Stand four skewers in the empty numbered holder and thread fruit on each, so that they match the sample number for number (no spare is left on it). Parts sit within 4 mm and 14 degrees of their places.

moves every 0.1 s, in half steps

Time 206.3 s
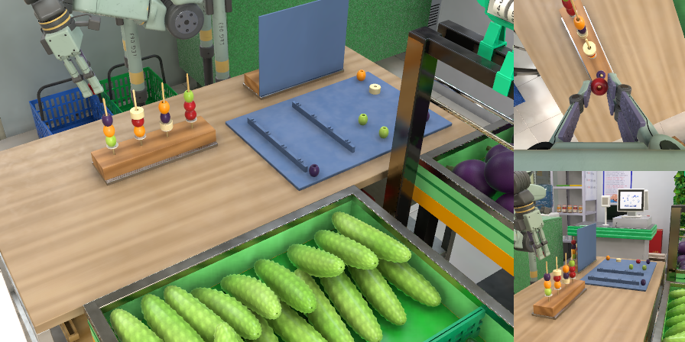C537 R405670559530595504513500401026e368650637

R499502497
hold
hold
hold
R513502500
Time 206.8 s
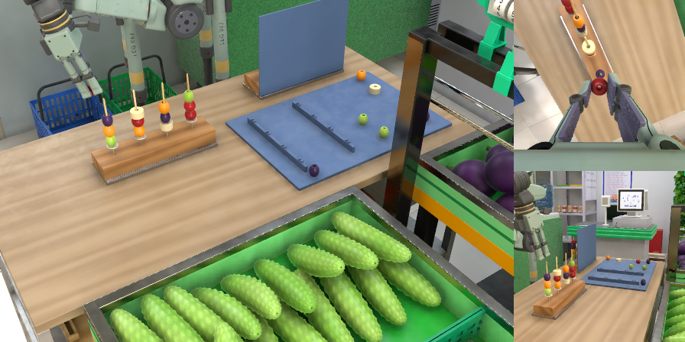C537 R405670559529596504512500401026e368650637

R524504500
R525508498
R516512499
R508522502
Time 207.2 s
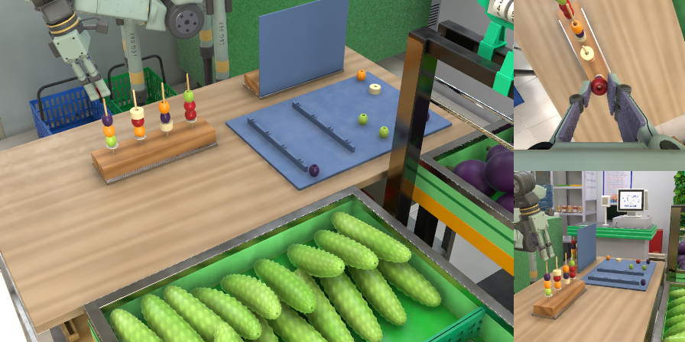C537 R409671559529596504512500401026e368650636

R502530501
R502534496
R505534494
R505536494
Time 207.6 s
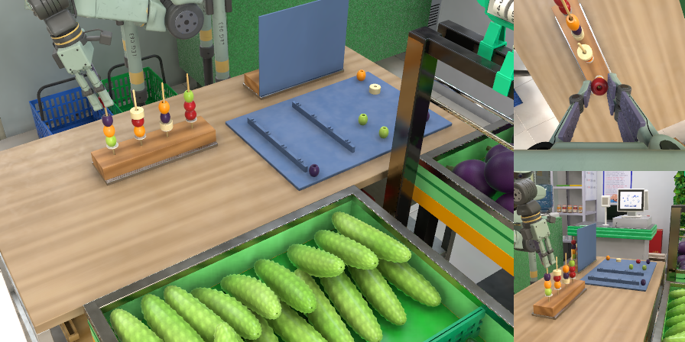C537 R410678558529596504512500401026e367654636

R502534496
R500526500
R499514502500500500515
hold
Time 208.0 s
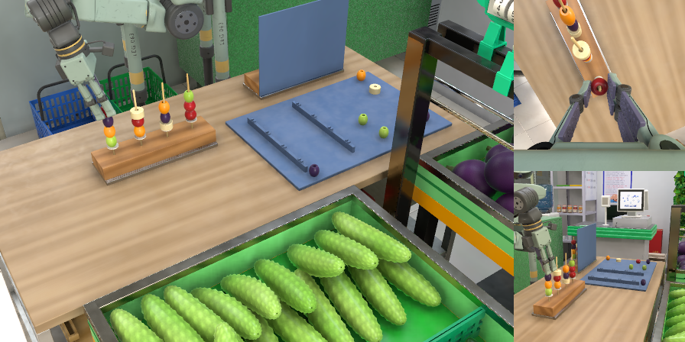C537 R410684558529596504512500401027e366657636

hold
hold
hold
hold
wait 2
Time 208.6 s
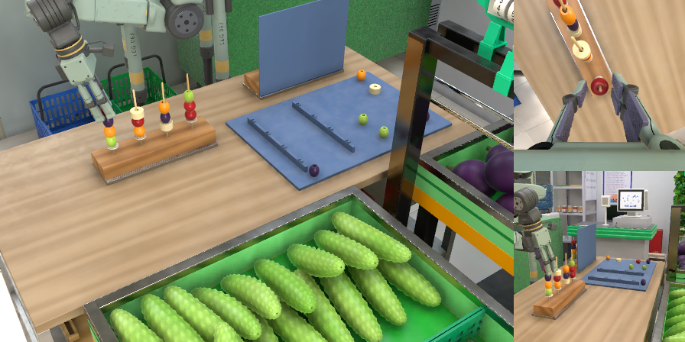C537 R410684558529596504512500401041e366657636

R500472500
R507446499
R538440498
R573454494500504500495
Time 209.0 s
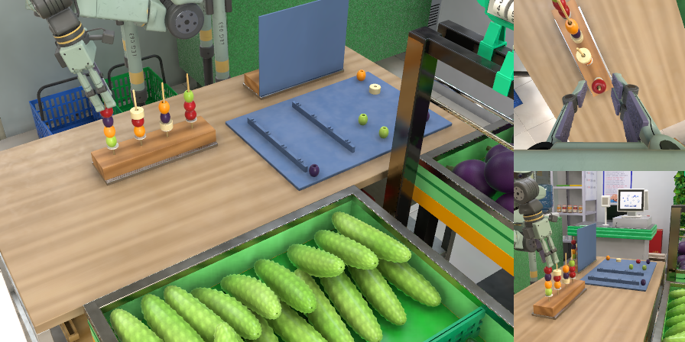C537 R413675558529596504512500401041e368652634

R607482492501508503500e533470471
R629512491499514502500e535476468
R638534493500518500500
R636540492500522500500
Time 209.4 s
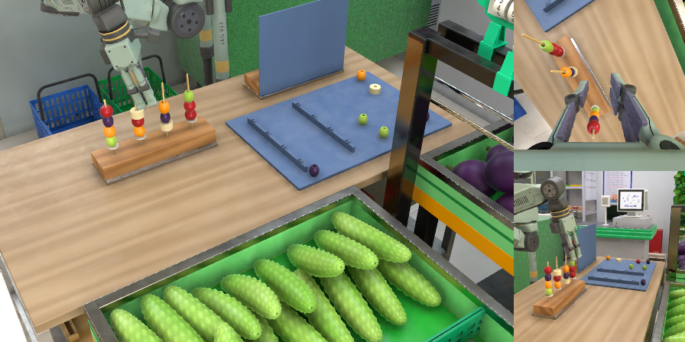C537 R439676556528596501503500400036e376647627

R634542491500522500500e542510447
R637546490498522499500e547520440
R638550491499522497500e555514442
R634550491498524499500e563518441
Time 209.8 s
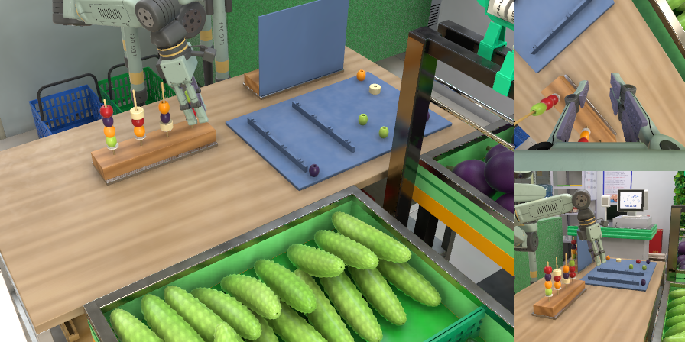C537 R467685554528596497487501401036e386649615

R636550492498524499500e571526436
R634550491499522497500e577518443
R632550490499522497500e582508452
R631552492496522498500
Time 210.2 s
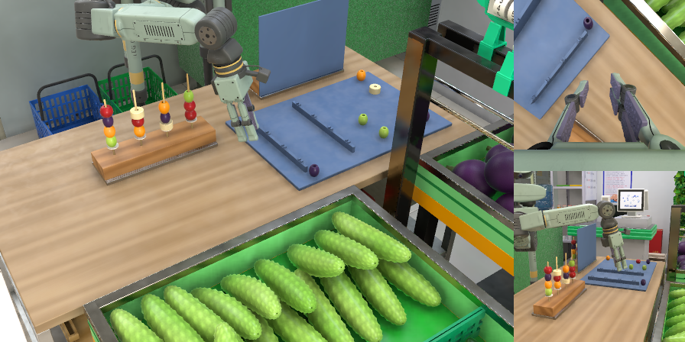C537 R496696552527596493471501404036e403652603

R632554490496518498500
R628552490499514497500
R607542492499508497500
R584532495
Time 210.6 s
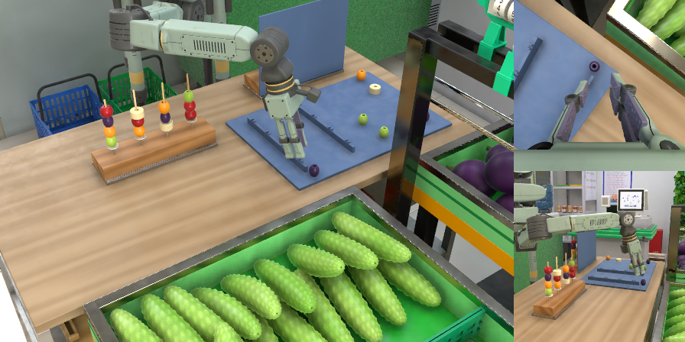C537 R522706550527596490461501408036e424655595

R548520496
R521510497
R506502496
hold
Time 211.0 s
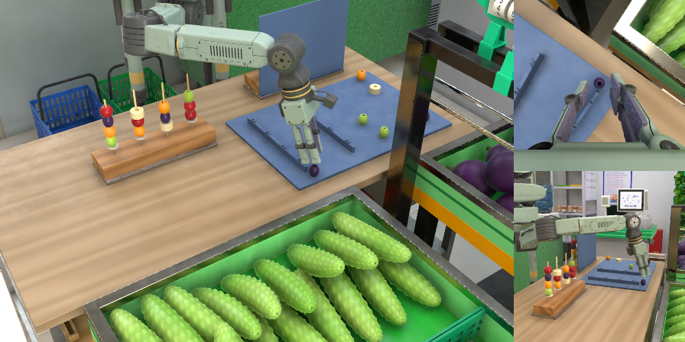C537 R529709549527596489461501408036e430656593

hold
hold
hold
R500518500
R500536500
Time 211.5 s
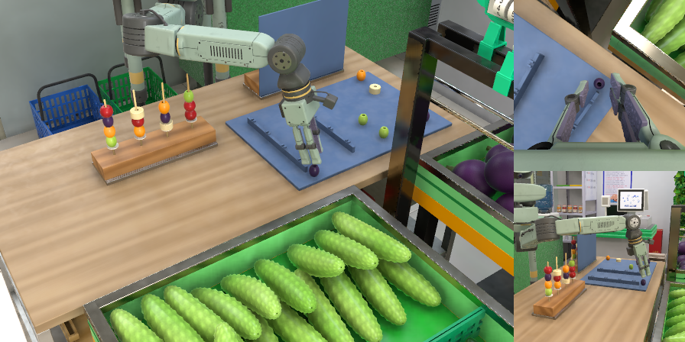C537 R529710549527596489461500408036e430657593

R500544500
R500540500
R500530500
R500518500500500500483
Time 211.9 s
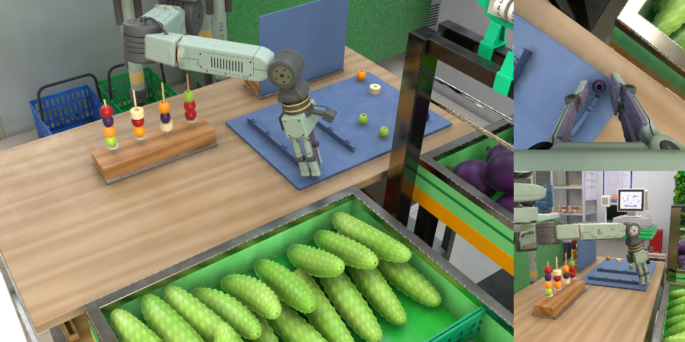C537 R529719549527596489461500408036e430661592

R500512500
R500508500
hold
hold
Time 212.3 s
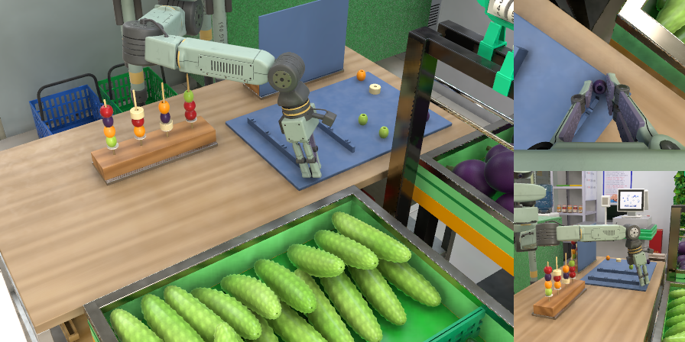C537 R529720549527596489461500408022e430661592

R500476500
R497446501500500500497
R478412505
R454396510
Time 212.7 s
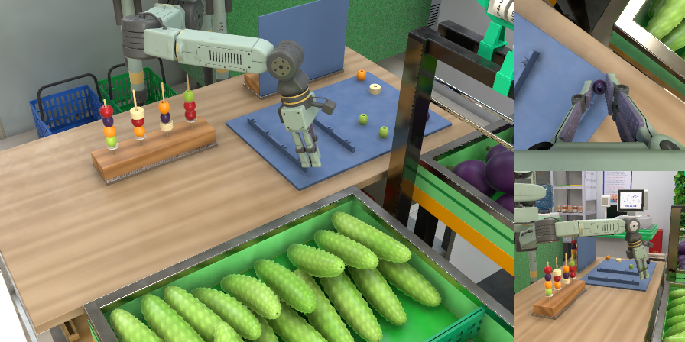C537 R528710550527596489461500408021e429657593

R420402516500502500500
R396426520e410480529
R380442522502504501500e398504530
R376448520502504501500e399502537
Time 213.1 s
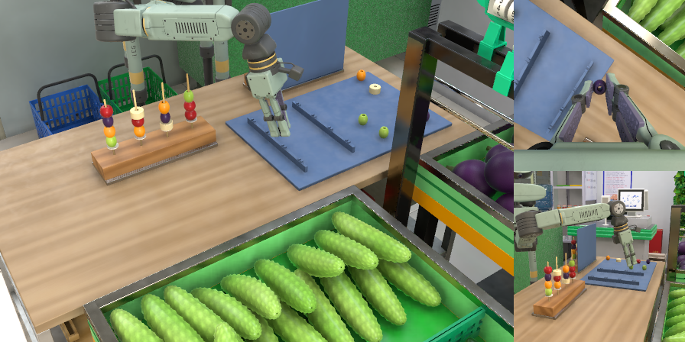C537 R507693554527595488459500409021e411651600

R375450522e400492549
R375450524502502501500e409490555
R372454525502504501500
R372458525502504501500
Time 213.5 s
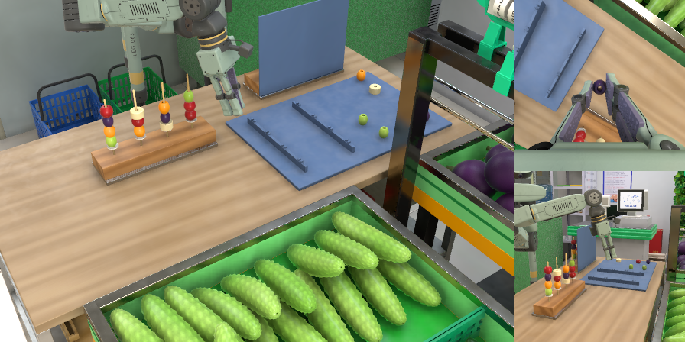C537 R481682559527595487457500410021e390650612

R370460524502504501500
R370464524
R367468525502502501500
R367472525501504503500e438504577
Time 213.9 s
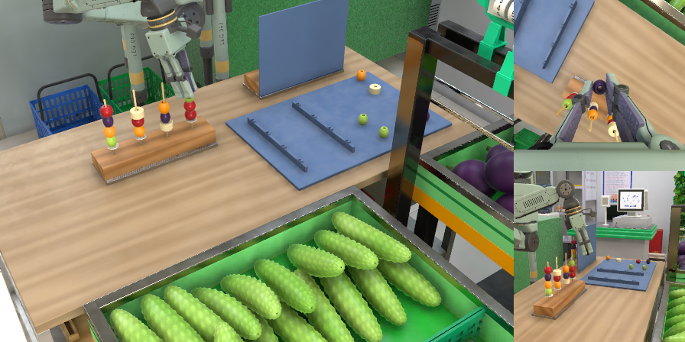C537 R454674564527595486455500411021e374651627

R365478526e443502582
R372484525
R391490521
R421496514
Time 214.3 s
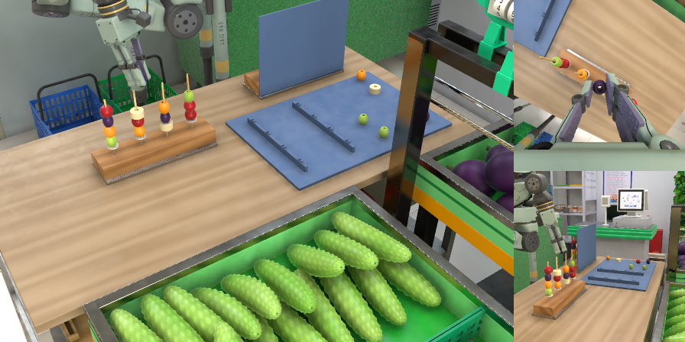C537 R430670569526595486454499411021e364654642

R452498509502500501500
R479500503
R491502500
hold
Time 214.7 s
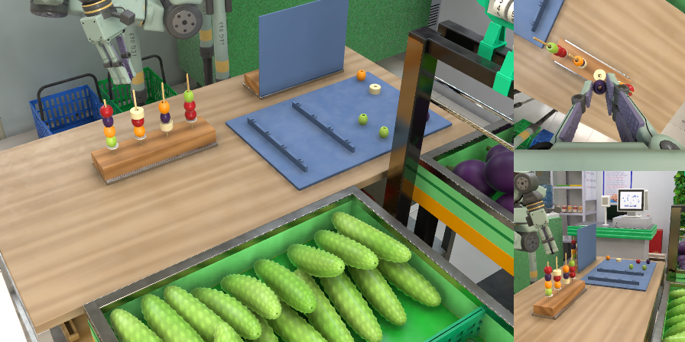C537 R422670571526596486454500411021e362655645

hold
hold
hold
R511500494
R520502489
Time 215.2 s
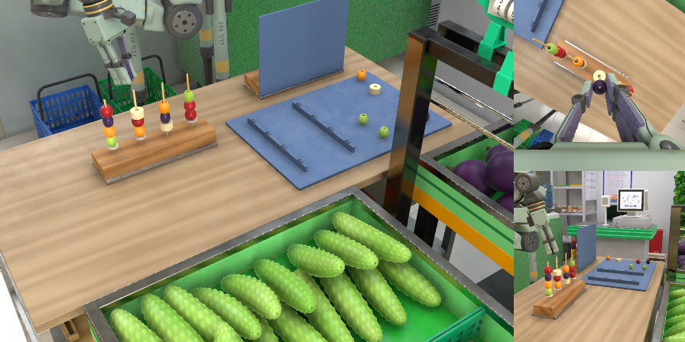C537 R422670570526596486454500411021e362655645

R518508489
R512512492
R506520496
R503530499
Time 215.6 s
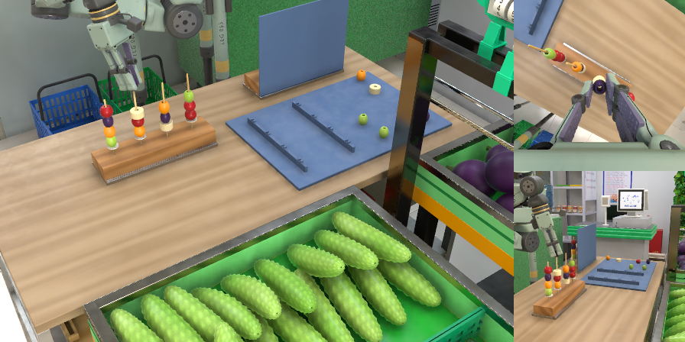C537 R425673569526596487454500411021e363655642

R499540502
R499546502
R500548500
R502546501
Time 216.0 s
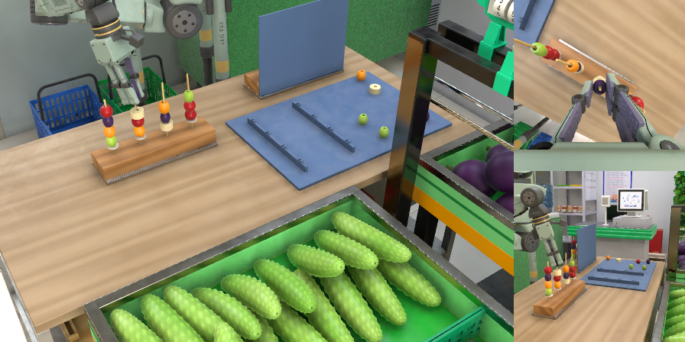C537 R425682569526596486454500411021e361661644

R500532500
R500514500500500500515
R500506500
hold
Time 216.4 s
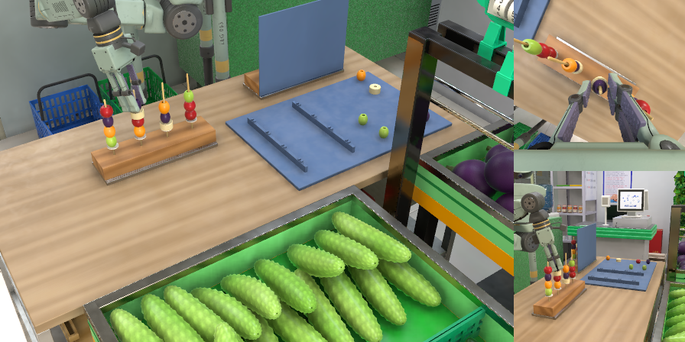C537 R425687569526596487454500411032e360663644

hold
hold
hold
R500472500
R502440501
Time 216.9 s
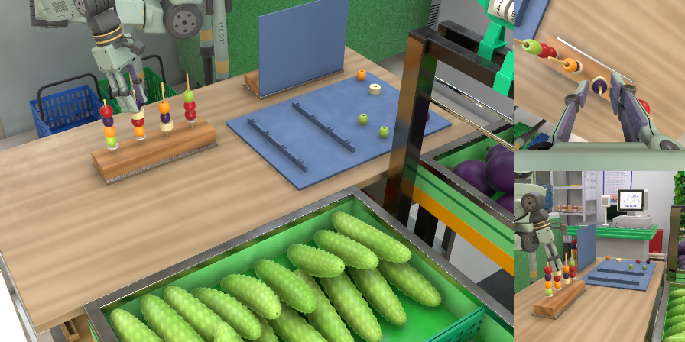C537 R425685569526596487454500411036e360662644

R517412506
R542408510
R583440521501500503500
R616482529502500505500
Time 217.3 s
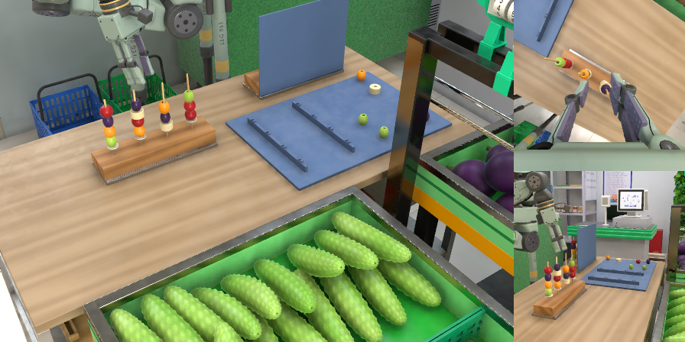C537 R431669570526596486454500411036e366651640

R636512534504500506500
R638528535506500507500
R634536535506500507500e564484428
R634540535505500509500e574506411
